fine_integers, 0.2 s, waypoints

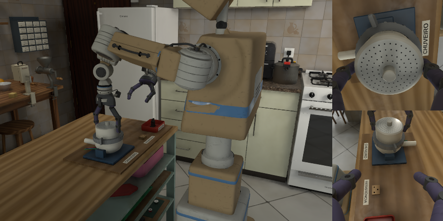R 425 -127 200, 8 78 -61, 99 -10 0, 84, tips 0 -51 146, 0 50 146. L 453 90 130, 0 0 -100, -99 10 0, 94, tips 0 58 146, 0 -53 147. Base. Camera -201 970 562, 38 -87 -32, -92 -40 0
42500,-12660,19975,-17770,-16025,-8699,8399,0,-5067,14612,0,4992,14634,45264,9010,13023,-21032,23309,76,9368,0,5759,14649,0,-5269,14707,0,0,0

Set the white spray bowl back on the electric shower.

42500,-12643,19982,-17768,-16025,-8702,8449,0,-5076,14612,0,5026,14632,45236,8966,12766,-21032,23307,63,7865,0,4337,14760,0,-2985,14611,18,3,-2
